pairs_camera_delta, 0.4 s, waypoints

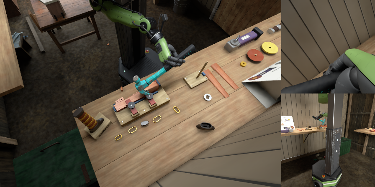R 189 -155 708, 86 33 38, -17 90 -39, 0, tips 2 45 119, 25 54 125, 10 55 124, -10 41 46. Base. Camera 1623, -1 -43 -90

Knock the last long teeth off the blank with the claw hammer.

position x=+0 y=+6 z=+7 rotation rx=+0.7 ry=-0.9 rz=+1.3 thumb thumb_x=+18 thumb_y=+31 thumb_z=-17 index index_x=-7 index_y=-23 index_z=-11 middle middle_x=-6 middle_y=-24 middle_z=-12 ring ring_x=+0 ring_y=+3 ring_z=+10 | base forward=+0 left=+0 turn_left=+0.0
